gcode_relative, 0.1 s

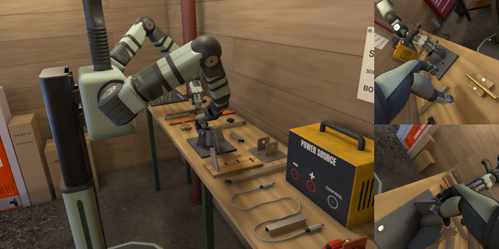R 411 -8 68, 1 14 -99, -22 97 13, 2, tips 14 37 103, 18 53 105, 3 50 104, -8 34 56. L 464 198 126, 0 0 -100, 7 100 0, 66, tips 13 0 105, 20 -79 105, 5 -79 106, -8 -34 55. Base. Camera -7 -1084 572, 29 88 -37, 94 -33 -6

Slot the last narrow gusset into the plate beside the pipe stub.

T1 G91 G1 X-0.2 Y-0.5 Z1.0 A0.0 B0.0 C0.0 S2.1
T2 G91 G1 X0.0 Y0.0 Z0.0 A0.0 B0.0 C0.0 S66.5
